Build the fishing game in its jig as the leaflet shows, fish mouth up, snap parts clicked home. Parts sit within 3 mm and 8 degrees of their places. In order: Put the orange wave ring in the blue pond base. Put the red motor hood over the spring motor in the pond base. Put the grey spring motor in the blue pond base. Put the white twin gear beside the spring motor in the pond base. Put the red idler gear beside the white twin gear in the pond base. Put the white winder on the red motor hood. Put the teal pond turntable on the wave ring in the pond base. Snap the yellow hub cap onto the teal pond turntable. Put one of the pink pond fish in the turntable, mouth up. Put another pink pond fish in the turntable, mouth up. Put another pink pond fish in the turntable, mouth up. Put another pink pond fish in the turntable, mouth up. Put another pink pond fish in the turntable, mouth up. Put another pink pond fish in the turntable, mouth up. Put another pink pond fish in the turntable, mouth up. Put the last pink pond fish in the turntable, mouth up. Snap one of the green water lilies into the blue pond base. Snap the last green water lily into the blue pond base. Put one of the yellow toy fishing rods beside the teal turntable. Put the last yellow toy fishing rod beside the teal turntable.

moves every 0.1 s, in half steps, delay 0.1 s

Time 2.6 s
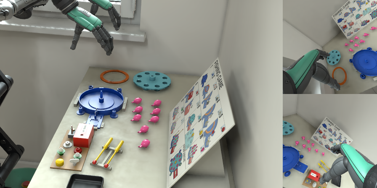C530 R469610504501600500599499489096t515488623i521606624m504606625r487607622l472604602e408568430 L470623590500600500401500510096t515512623i521394624m504394625r487393622l472396602e380615625

B540498494
B540498494
B540498493
B538498494
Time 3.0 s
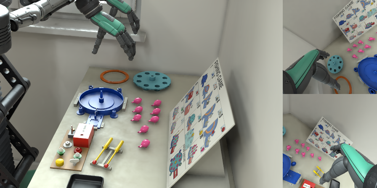C530 R486611500500600500599500487096t515488623i521606624m504606625r487607622l472604602e423568426 L488624585500600500401500512096t515512623i521394624m504394625r487393622l472396602e399615622

B534498494
B529499495
B524499496
B517499498
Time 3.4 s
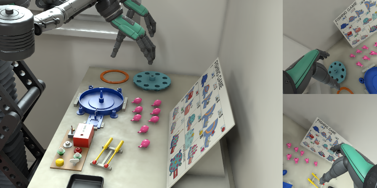C530 R501611495500600500599500486096t515488623i521606624m504606625r487607622l472604602e435568423 L505624580499600500401499514096t515512623i521394624m504394625r487393622l472396602e415615619

B509500499
hold
hold
hold
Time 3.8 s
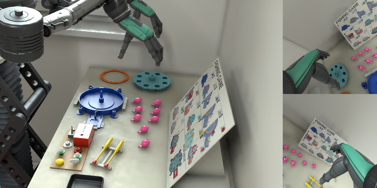C530 R505611494500600500599500485096t515488623i521606624m504606625r487607622l472604602e440568422 L509624579499600500401499514096t515512623i521394624m504394625r487393622l472396602e420615618

hold
hold
hold
hold
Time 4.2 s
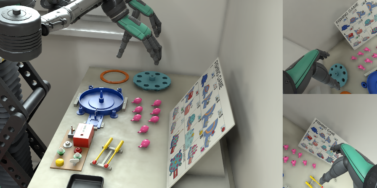C530 R505611494500600500599500485096t515488623i521606624m504606625r487607622l472604602e440568422 L508624579500600500401500514096t515512623i521394624m504394625r487393622l472396602e419615618

hold
hold
Lm500501500
Li498500500m500515500r500508501l500501501
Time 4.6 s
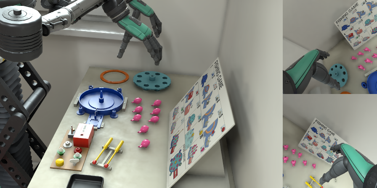C530 R505611494500600500599500485096t515488623i521606624m504606625r487607622l472604602e440568422 L509624579500600500401500514096t515512623i521394624m504394625r487393622l472396602e420615618

Li496500500m500547485r500538496l502520507
Li495500500m501554465r502562471l505552498
Lm502540454r503552451l507561471
Li498500500m502516466r503524452l505539452
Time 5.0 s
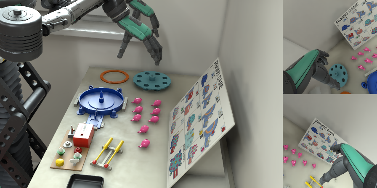C530 R505611494500600500599500485096t515488623i521606624m504606625r487607622l472604602e440568422 L509624579500600500401500514080t515512623i517394624m504440609r487436614l474422609e419615618

Ll502512465
Lm501501495l500500484
hold
Lm500500499l500499497
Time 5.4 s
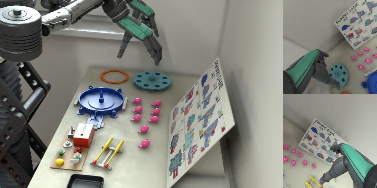C530 R505611494500600500599500485096t515488623i521606624m504606625r487607622l472604602e440568422 L509624579500600500401500514072t515512623i515395624m506456576r490460567l479462564e419615618

Ri501500500r500492501l500499501
Ri502500500m501500500r500462496l502480507
Rm502500500r502438471l505448498
Ri502500500m502500500r502448450l507439471
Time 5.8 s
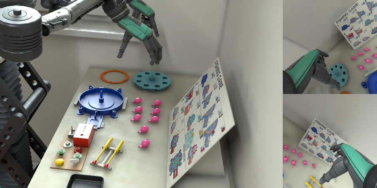C530 R505611494500600500599500485096t515488623i523605624m505606625r487579621l473590608e440568422 L509624579500600500401500514072t515512623i515394624m506456574r490460567l478461560e419615618

Rr503476452l505461452
Rl502488465
Rl500500484
hold
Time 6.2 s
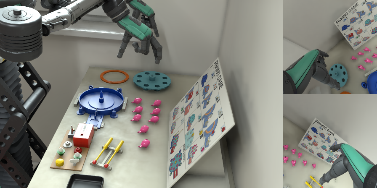C530 R505611494500600500599500485096t515488623i524605624m506606625r490540567l479538564e440568422 L509624579500600500401500514072t515512623i515394624m506456574r490460567l478461560e419615618

R503494500t500505501i500491501m500494500r500500499l500501497 L499506501t500495501i500505501
R511486500500498500500t500511501i500486501m500489500 L494518506t500489502i500510502
R531490497500488500500t500511501i500487500m500488500 L487540513501496501500t500488501i500512501
R559510494500470500500t500513500i500489500m500488500 L482566521504490501500t500489499i500513495
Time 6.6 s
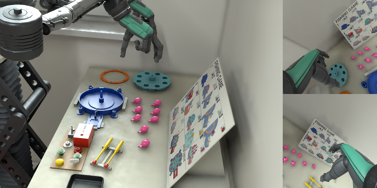C530 R506609494500600500599500487084t515496624i524593626m506598625r490540566l478539560e440568422 L508626580499600500401500514060t515504625i515402625m506456574r490460567l478461560e418616618

R576530491499456499500t500512500i500488500m500488500 L478588531506484500500t500490494i500511491
R579548491499450499500t500512500i500488500m500488500 L473602538508482500500t499489487i500511484
R561548492499456499500t500512500i500490500m500488500 L471606544510482501500t501489484i501511487
R535538495501470499500t500510500i500495500m500490500 L471606547510480501500t501491488i501510492
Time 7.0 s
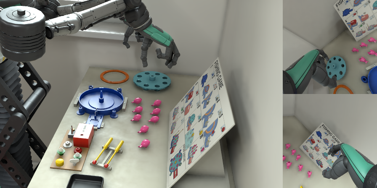C530 R521616492500600499599500517055t515511624i524579625m506583625r490540566l478539560e441569423 L503645587498600504400498503036t515489615i516420612m506456574r490460567l478461560e406618618

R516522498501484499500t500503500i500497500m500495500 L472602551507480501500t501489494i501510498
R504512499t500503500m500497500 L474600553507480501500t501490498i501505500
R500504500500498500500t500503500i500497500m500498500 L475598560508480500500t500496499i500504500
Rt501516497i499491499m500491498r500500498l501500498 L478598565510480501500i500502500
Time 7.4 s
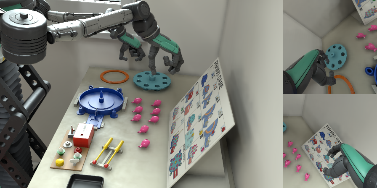C530 R525620492500600499596500527042t515518624i524575625m506575625r490540566l478539560e441571424 L497667598496599509401497488018t517476607i517430608m506456574r490460567l478461560e395619616

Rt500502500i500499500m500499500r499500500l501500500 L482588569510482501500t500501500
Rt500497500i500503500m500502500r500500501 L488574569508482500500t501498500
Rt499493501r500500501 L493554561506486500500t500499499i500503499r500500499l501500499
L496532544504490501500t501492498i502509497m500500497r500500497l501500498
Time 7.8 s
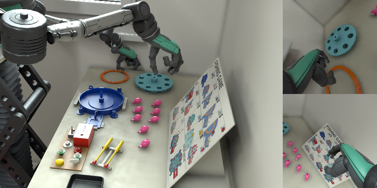C530 R525620492500600499596500528036t515521624i524573625m506573625r490540566l479539560e441571424 L493684613493599515403497475017t517476606i517432608m506456574r490460566l478461560e390621613

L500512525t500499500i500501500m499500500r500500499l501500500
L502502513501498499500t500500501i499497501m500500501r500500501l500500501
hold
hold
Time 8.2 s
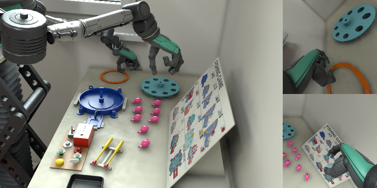C530 R525620492500600499596500528039t515520624i524574625m506574625r490540566l479539560e441571424 L493687618493598516404498472014t517474606i517434608m506456574r490460566l479461560e391621613

L500500500i500499500
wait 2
L500510494501510501500
L500524489501518501500
L499530490501514501500
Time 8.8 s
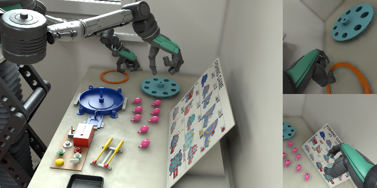C530 R525620492500600499596500528039t515520624i524574625m506574625r490540566l479539560e441571424 L493689617493598517403497477015t517474607i517432608m506456574r490460566l479461560e391621614

L499530496
L500518500
hold
hold
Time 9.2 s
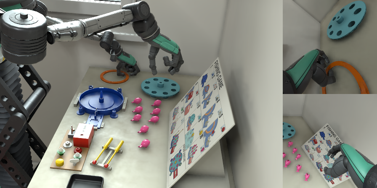C530 R525620492500600499596500528039t515520624i524574625m506574625r490540566l479539560e441571424 L493693616494598518402497481014t517474607i517433607m506456574r490460566l479461560e392621614

Lt500497500i500502501
Lt500495500i500504501
hold
Li500504501
Lt500498500i500504501
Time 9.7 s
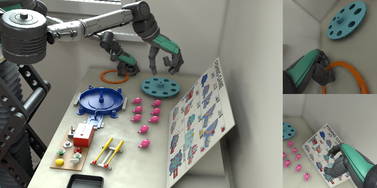C530 R525620492500600499596500528039t515520624i524574625m506574625r490540566l479539560e441571424 L493693616494598517402497481009t517470607i518436607m506456574r490460566l479461560e392621614

Li500504501
Lt501498500i501505501
Lt501497500i501505500
Lt500497500i500505500
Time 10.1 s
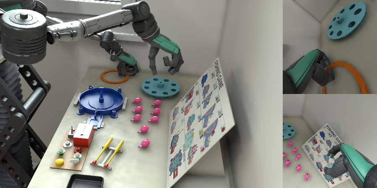C530 R525620492500600499596500528039t515520624i524574625m506574625r490540566l479539560e441571424 L493693616494598517402497481004t517468607i518441608m506456574r490460566l479461560e392621614

Lt500500499i500501499
Lt501496497i501504498m500500498r500500498l500500498
Lt501494496i501506497m500500497r500500497
Lt500495498i500504499m500500497l501500497
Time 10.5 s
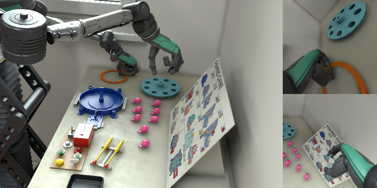C530 R525620492500600499596500528039t515520624i524574625m506574625r490540566l479539560e441571424 L493693616494598517402497481003t518467606i519443607m506456574r490460566l479461559e392621614

Lt500495497i500505498m500500497r500500497
Li501505497m500500497r500500497l501500498
Lt501493497i502507497m500500497r500500497l500500498
Lt501492496i502508497m500500497r500500497l500500498
